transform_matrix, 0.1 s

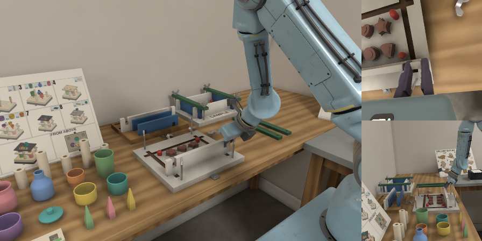R 485 -46 861, 57 1 -83, 1 -100 0, 17. Camera -42 525 1251, 75 -53 -39, -58 -82 -1
matrix: 0.825 0.011 0.565 0.485 0.009 -1.000 0.006 -0.046 0.565 0.000 -0.825 0.861; gripper: 0.017

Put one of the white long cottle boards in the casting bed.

matrix: 0.825 0.011 0.565 0.485 0.009 -1.000 0.006 -0.046 0.565 0.000 -0.825 0.860; gripper: 0.027
